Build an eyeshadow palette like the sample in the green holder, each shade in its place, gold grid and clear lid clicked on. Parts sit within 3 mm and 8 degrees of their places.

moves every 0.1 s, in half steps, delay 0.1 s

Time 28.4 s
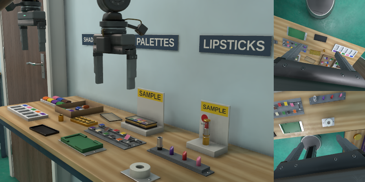C511 R483539449500600500572500431110e477460387 L408521522500600500428500569110e341435509

hold
B500500496
B500500485
B500500470
R501500496 B500500455
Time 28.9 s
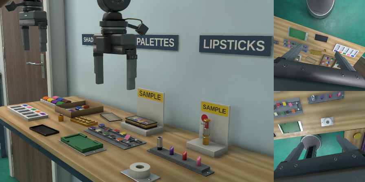C511 R484539445500600500570500429110e476460385 L411521521500600500430500571110e342435509

L504500495 B500500443
R502500494 B500500434
L501498496 B500500428
R499500497 B500500426
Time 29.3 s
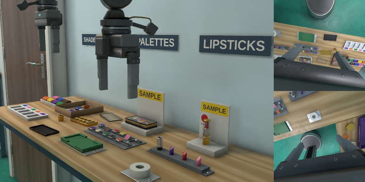C511 R487539420500600500557500418110e469460364 L428521507500600500443500582110e357435507

B500500426
B500500430
B500500437
B500500448
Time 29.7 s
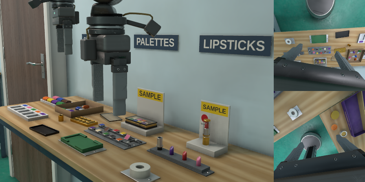C511 R484539389500600500538500408110e455460338 L444521486500600500462500592110e376435502

R499498504 B500500460
L499500504 B500500475
L498502506 B500500489
R500500506
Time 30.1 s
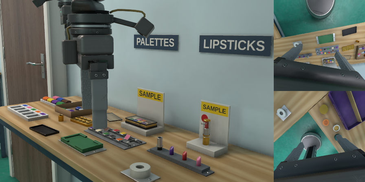C511 R480539374500600500528500404110e444460325 L451521475500600500472500596110e386435497

R501500504
L499500502
hold
hold
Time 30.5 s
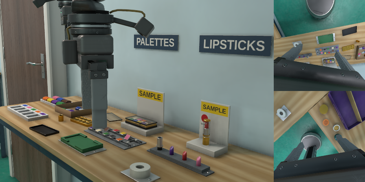C511 R480539375500600500528500404110e444460325 L451521476500600500472500596110e386435497

hold
hold
L490514516500486500466
L479532529500468500500e503510546
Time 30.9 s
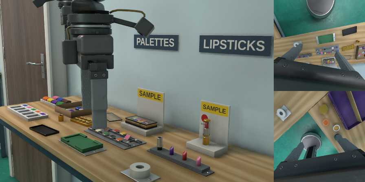C511 R480539375500600500528500404110e444460325 L451521476500600500471500596110e386435497

L465552547500450500500e508524585
L456562559500438500500e514540613
L453570568500432500500e515556626
L452572570500428500500e511560620
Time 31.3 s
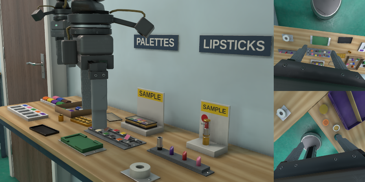C511 R480539375500600500528500404110e444460325 L444532485500600500439500580076e387439512

L451572568500428500500e503562607
L450570565500428500500e496562596
L450572565500428500500e490562590
L452570566500428500500e489568587
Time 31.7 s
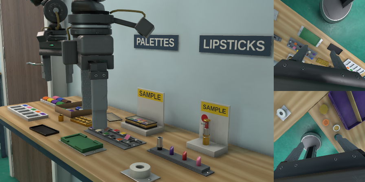C511 R480539375500600500528500404110e444460325 L434546499500600500409500541076e388451534

L451574568500426500500
L451574568499426502500e479574579
L451572568499428502500e474576576
L451570568500428500500
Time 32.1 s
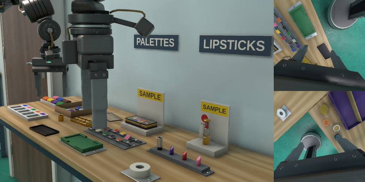C511 R480539375500600500528500404110e444460325 L425561512500600499400500492076e385465551

L451570568502428501500
L450572565502428501500
L457564557500432500500e457568551
L465558547500440500500e461564544
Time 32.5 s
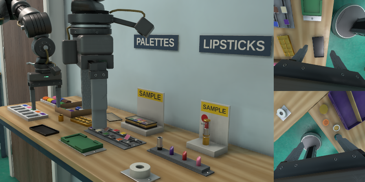C511 R480539375500600500528500404110e444460325 L415575525500600500416500446076e377478564

L476558532500462500500e482560528
L487558519e499546515
L495540509
hold
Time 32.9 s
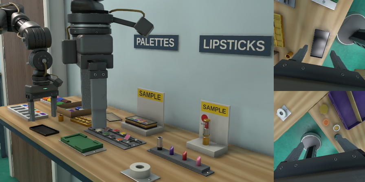C511 R480539375500600500528500404110e444460325 L411586531500600499430499428076e373490571

hold
hold
hold
L500522500
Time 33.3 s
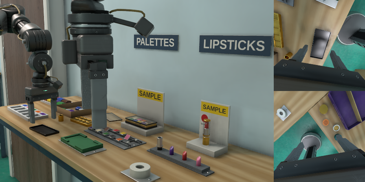C511 R480539375500600500528500404110e444460325 L411587531500600500430500429076e373491571

L500544500e513538505
L498550499e513546506
L498540499e509540505
L500522500
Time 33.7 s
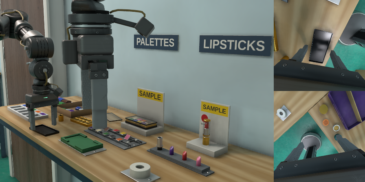C511 R480539375500600500528500404110e444460325 L411594531500600500430499429076e374497572

L500508500
hold
hold
hold
L500500500500500500478
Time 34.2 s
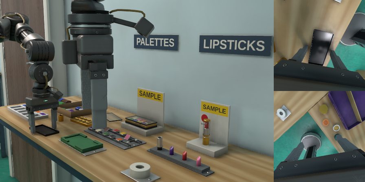C511 R480539375500600500528500404110e444460325 L411596531500600500430500429076e375500572

hold
hold
hold
hold
hold
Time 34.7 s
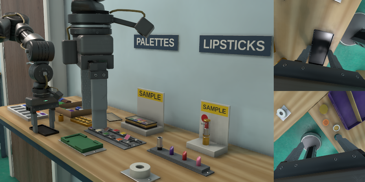C511 R480539375500600500528500404110e444460325 L411596531500600500430500429057e375500572

L500490500500500500496
L500472500
L510450491500502500500
L529436472
L552446453502504501500
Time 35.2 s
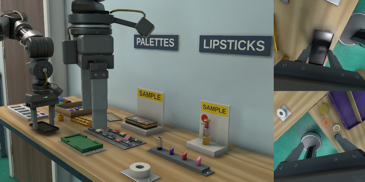C511 R480539375500600500528500404110e444460325 L411591531500600499430500429057e374497572

L574470435502506501500
L583492425500506500500e598478437
L589500421498506499500
L588500423
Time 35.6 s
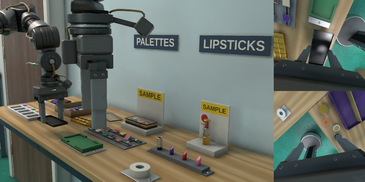C511 R480539375500600500528500404110e444460325 L424584519500600500427500431057e389490562

L586500422498504499500
L584498423501506498500
L585500421501506498500
L574510435501504498500e561506428
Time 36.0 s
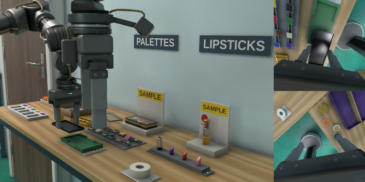C511 R480539375500600500528500404110e444460325 L441584504500600500425500434057e407490548

L549530456e545520450
L524534479e526522475
L508522494e512516489
Le499502502
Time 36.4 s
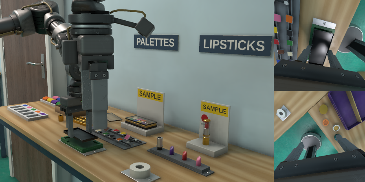C511 R480539375500600500528500404110e444460325 L452589494500600500424500435057e417493536

hold
hold
hold
hold
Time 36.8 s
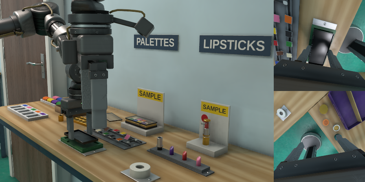C511 R480539375500600500528500404110e444460325 L452589494501600500424500435057e417493536

hold
L500508500
L502518501
L502522501
L502516501
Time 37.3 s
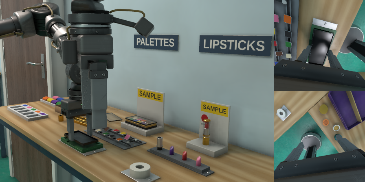C511 R480539375500600500528500404110e444460325 L452591494500600500424500435057e417494536

L500510500
hold
hold
hold
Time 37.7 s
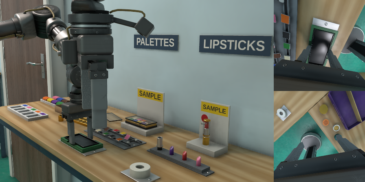C511 R480539375500600500528500404110e444460325 L452593494500600500424500435057e418496536

L500500500500500500514
hold
hold
hold
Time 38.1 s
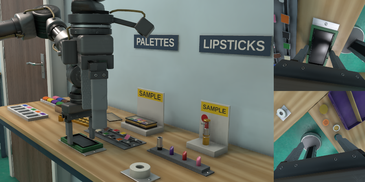C511 R480539375500600500528500404110e444460325 L452593494500600500424500435071e418496536

L500498500
L500482500
L498464506
L495444528
L492440554500498500500
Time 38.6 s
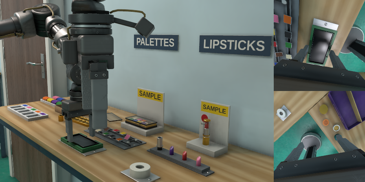C511 R480539375500600500528500404110e444460325 L453590494500600500424500435071e417494536

L488456585500494500500
L485480603500494500500
L484496613499494502500
L484500613500494500500e442498556
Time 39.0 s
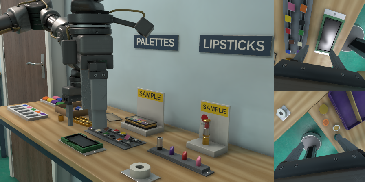C511 R480539375500600500528500404110e444460325 L450582509500600500426500433071e408489546

L483500610500494500500
L485498611
L484500613502496501500
L484502613502494501500
